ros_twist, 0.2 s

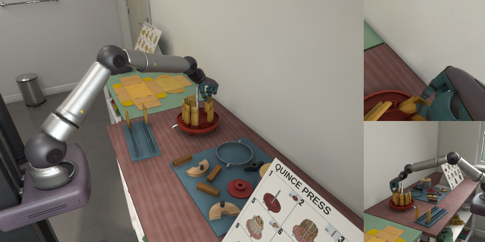R 753 273 133, 4 0 -100, 97 25 4, 0, tips 15 38 124, 16 55 125, 7 45 63, -10 43 56, -22 42 51. Base. Camera 222 -763 736, 30 79 -53, 92 -38 -5

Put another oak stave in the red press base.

twist: {linear: {x: 0.002, y: 0.001, z: 0.001}, angular: {x: 0.00, y: 0.00, z: 0.00}}
gripper: {position: 0.000}
thumb: {thumb_x: -0.007, thumb_y: -0.052, thumb_z: 0.016}
index: {index_x: -0.008, index_y: 0.056, index_z: 0.021}
middle: {middle_x: 0.000, middle_y: 0.000, middle_z: 0.000}
ring: {ring_x: 0.000, ring_y: 0.000, ring_z: 0.000}
little: {little_x: 0.000, little_y: 0.000, little_z: 0.000}
cmd_vel: {linear: {x: 0.000, y: 0.000}, angular: {z: 0.00}}
